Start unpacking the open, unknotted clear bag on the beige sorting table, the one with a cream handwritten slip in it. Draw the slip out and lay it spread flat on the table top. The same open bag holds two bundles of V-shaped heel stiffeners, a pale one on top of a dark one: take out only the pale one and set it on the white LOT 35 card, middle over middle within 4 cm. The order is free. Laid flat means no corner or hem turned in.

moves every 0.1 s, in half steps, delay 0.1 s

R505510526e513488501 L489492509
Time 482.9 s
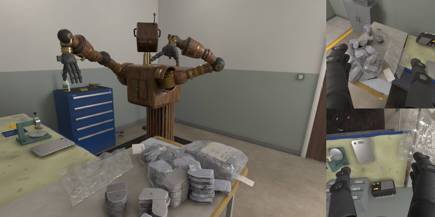C516 R364536525500600500577500436126t500425645i523574647m500574647r477574647e388507605 L499507530474550418404498529126t500576645i523426647m500426647r477426647e590514592

R505506526e514478503 L492486510e494512451
R505490526e508492494 L493476512e496506443
R504480521e501498487 L492464513e494496437
R502470518e499496484 L489456509e494482444
R502462518e494510477 L489446509e495464467
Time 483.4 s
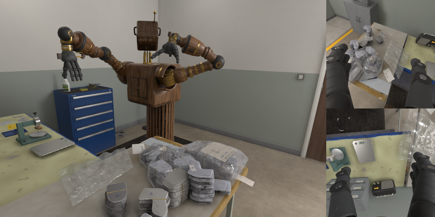C516 R364530525500600500577500436126t500425645i523574647m500574647r477574647e389497607 L499501530473550417404498529126t500576645i523426647m500426647r477426647e590507595

R503458519e497502481 L489442509e496460472
R504464521e504482488 L491448511e498474446
R506464523e507468493 L493450512e498482436
R507468522e508466494 L494450509e498482436
R507468522e508466494 L493452507e499482433
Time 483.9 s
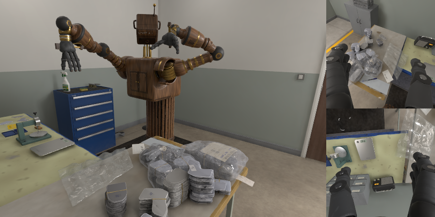C516 R363518525500600500577500436126t500425645i523574647m500574647r477574647e388490605 L499488530474550417404498529126t500576645i523426647m500426647r477426647e589493600

R504468521e507470493 L491454508e498486429
R504466521e507470493 L491452511e500482435
R506466523e509468492 L491450511e498480436
R507468524e509468492 L491452511e499484431
R506470523e507470493 L492454510e500486428
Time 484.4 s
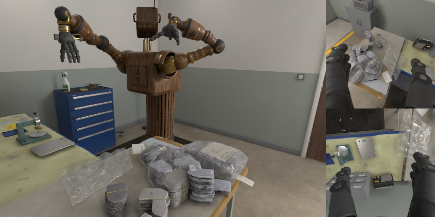C516 R363507525500600500577500436126t500425645i523574647m500574647r477574647e388480605 L499478530474550418404498529126t500576645i523426647m500426647r477426647e589483600

R506470523e507472493 L494454509e498486429
R506474523e510468493 L491458508e499494419
R506484523e514456500 L489470509e498510396
R506498523500502500500e512476497 L491482511e496520404
Le494524427
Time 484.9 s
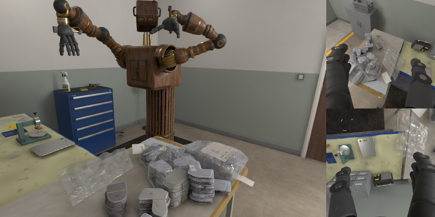C516 R363499525500600501577500436126t500425645i523574647m500574647r477574647e389467606 L499469530473550418404498530126t500576645i523426647m500426647r477426647e590475596

hold
hold
hold
L484492484513500508500t500497500i500504500m500504500r500504500
L478496457524498518500t500488500i500512500m500512500r500512500
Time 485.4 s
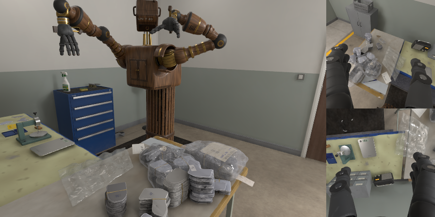C516 R363499526500600501576500435126t500425645i523574647m500574647r477574647e389465606 L499469529472552419405494529126t500575645i523427647m500427647r477427647e590477590

L476504442529496522500t500488500i500512500m500512500r500512500
L477504441531496521500t500490500i500511500m500511500r500511500
L479502447529496522500t500493500i500511500m500511500r500511500
L484500455529494522500t500494500i500511500m500511500r500511500
L486500457529494522500t500494500i500511500m500511500r500511500e450566399
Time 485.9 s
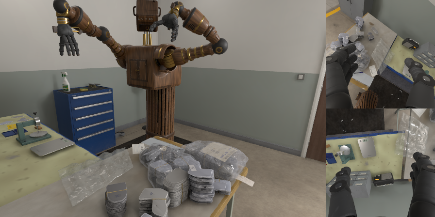C516 R363499524500600501576500435126t500425645i523574647m500574647r477574647e389466606 L495472513463565434407469522100t500561646i523444647m500444647r477444647e584484567

L489502455528492520500t500493500i500511500m500511500r500511500e460548426
L492506455526492517500t500492499i500511500m500511500r500511500e459548436
L495508460524494515500t500491499i500511500m500511500r500511500e420582397
Re503526486 L493508461526494514500t500490500i500512500m500512500r500512500e423576410
L493514454529492514500t500490500i500512500m500512500r500512500e461534459
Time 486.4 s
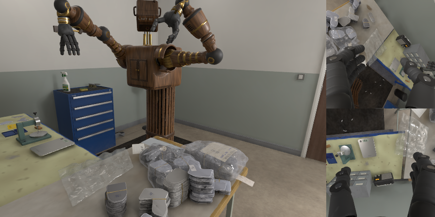C516 R364499525500600501576500435126t500425645i523574647m500574647r477574647e389465606 L495476500454574452414449503070t500550645i523462647m500462647r477462647e567503541

L502520453531488513500t500490500i500505500m500505500r500505500e496510498
L513522458531488513500t500490500i500506500m500506500r500506500e502506503
L519522461531486513500t500489500e499510498
L518526459531486513500t500488500
L516530456531486513500t500497499i500503499m500503499r500503499
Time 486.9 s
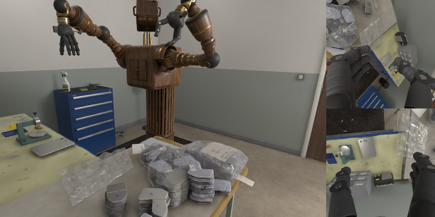C516 R364498526500600501576500435126t500425645i523574647m500574647r477574647e390465607 L499483487448580470423441477047t500536645i523471647m500471647r477471647e565506539

L518534455531486513500t500489497i500507498m500507498r500507498
L521536460531484513500t500497500i500501500m500501500r500501500
L528536467529484512500t500490498i500504499m500504499r500504499
L534536472529484512500t500500501i500497501m500497501r500497501
L535540474529482512500
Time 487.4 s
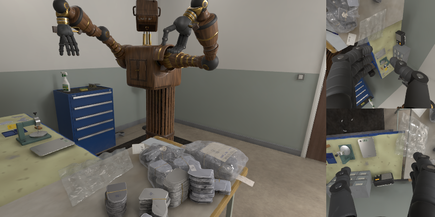C516 R363499525500600501576500435126t500425645i523574647m500574647r477574647e389465607 L505493474441579486436443449034t500527644i523475646m500475646r477475646e564508539

L535542474529482512500
L535544474529482512500
L537546476528480510500
L540544481528480510500
L545544484527480511500
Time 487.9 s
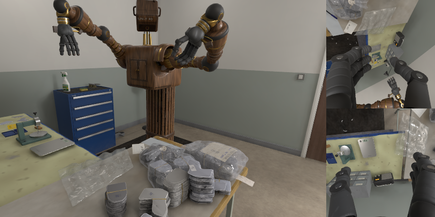C516 R363499525500600501576500435126t500425645i523574647m500574647r477574647e389465607 L515504465433575497453455424039t500529645i523473647m500473647r477473647e564510539

L544546487527480511500
L545546492527478511500
L544548494528478510500
L547550498527478511500
L544554502527480511500
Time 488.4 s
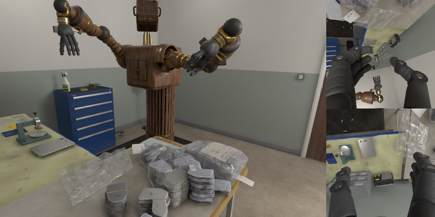C516 R364499525500600501576500435126t500425645i523574647m500574647r477574647e389465607 L526515459426567503472473408039t500529645i523473647m500473647r477473647e564511539

L548556507527480511500
L545556513528480513500
L547560519528480513500
L547564527526480514500
L547568534526480514500
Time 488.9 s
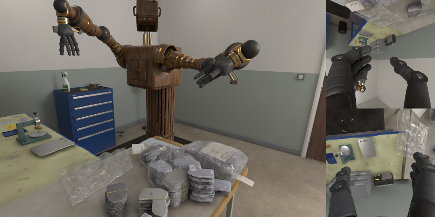C516 R363499525500600501576500435126t500425645i523574647m500574647r477574647e389465607 L539529457417556505492497400039t500529645i523473647m500473647r477473647e563514539

L547570541526480514500
L543572550526482517500
L542574559525482519500
L538574564525482519500
L537572569524484518500
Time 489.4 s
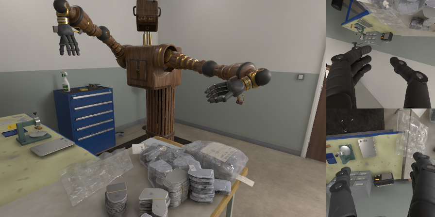C516 R363499525500600501576500435126t500425645i523574647m500574647r477574647e389465607 L554549463408540502508522403039t500529645i523473647m500473647r477473647e565518541

L529566572521484517500
L521558568518484517500
L517550568516486513500
L517548573517486515500
L518548577518486517500
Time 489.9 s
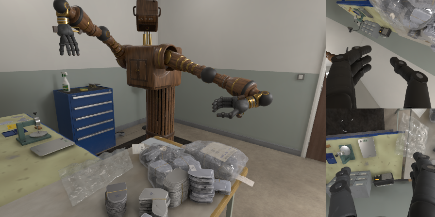C516 R363499525500600501576500435126t500425645i523574647m500574647r477574647e389465607 L566567475403525494516542411039t500529645i523473647m500473647r477473647e565527543

L518550582519484518500
L521552582519480518500
L512540569516484513500e518536541
L494512542509492506500e511516524
hold
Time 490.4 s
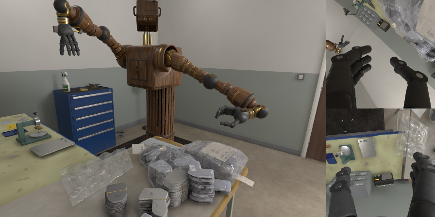C516 R364499525500600501576500435126t500425645i523574647m500574647r477574647e389465607 L575581490402512482521559422039t500529645i523473647m500473647r477473647e572539556

L481490518
hold
L484492520500498500500e513494513
L487500528501494502500
L490506536504490502500
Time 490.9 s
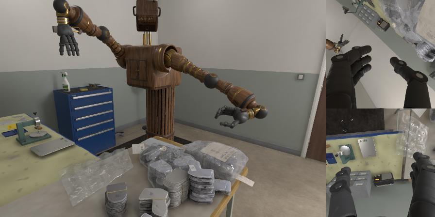C516 R363499525500600501576500435126t500425645i523574647m500574647r477574647e389465607 L574582490402512481522559423039t500529645i523473647m500473647r477473647e573538558

L490506536505488504500
L492506534505490504500
L492508532505492504500
L493508529505492504500
L499514534509488506500
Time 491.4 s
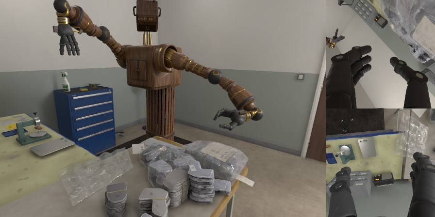C516 R363499525500600501576500435126t500425645i523574647m500574647r477574647e389465607 L575587495404509473526564428039t500529645i523473647m500473647r477473647e581533566

L510528551515482512500
L517540565518478517500
L517544568519476518500
L515544562519476518500
L514544558521474517500
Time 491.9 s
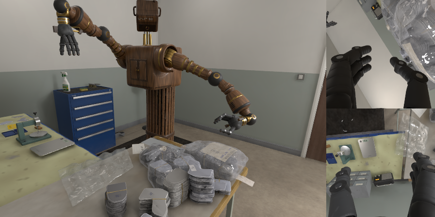C516 R364499525500600501576500435126t500425645i523574647m500574647r477574647e389465606 L580598507410502456529578445039t500529645i523473647m500473647r477473647e584537577

L511544553521474517500
L510544551521476517500
L509544549520476516500
L508544545520476516500
L508546540521476517500
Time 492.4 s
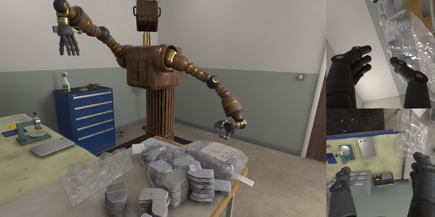C516 R363499525500600501576500435126t500425645i523574647m500574647r477574647e389465606 L585612519423499436525592469039t500529645i523473647m500473647r477473647e585544591

L503548534521474517500
L501548531521474517500
L501548523521476517500
L498548516521476517500
L496546508521476517500
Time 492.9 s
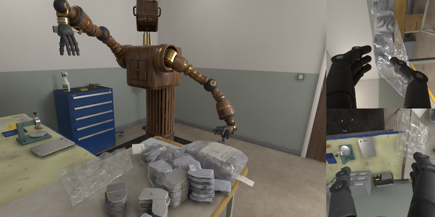C516 R363499525500600501576500435126t500425645i523574647m500574647r477574647e389465606 L587627526442502418511599495039t500529645i523473647m500473647r477473647e582553603

L493538504519480514500
L495518503509488506500
L497504502
hold
hold
